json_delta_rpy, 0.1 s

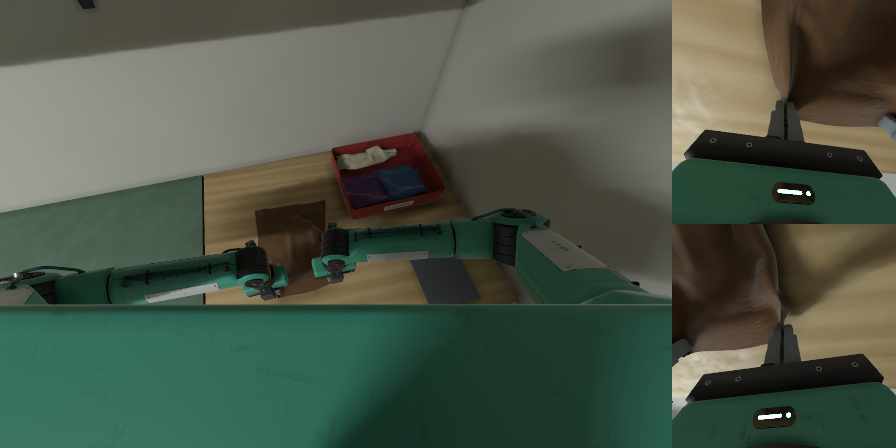R 379 13 48, -1 7 -100, 25 -97 -7, 3. L 337 176 48, 1 -6 -100, 25 -97 6, 2. Base. Head 0 60. Camera 122 1 816, 50 0 -87, 0 -100 0

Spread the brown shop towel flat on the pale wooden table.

{"right": {"position": {"x": -4.0, "y": -0.9, "z": -2.0}, "rotation": {"roll": -0.5, "pitch": 0.0, "yaw": 0.0}, "grip": 0.03}, "left": {"position": {"x": -4.0, "y": -1.0, "z": -2.0}, "rotation": {"roll": 0.5, "pitch": 0.0, "yaw": 0.0}, "grip": 0.01}}
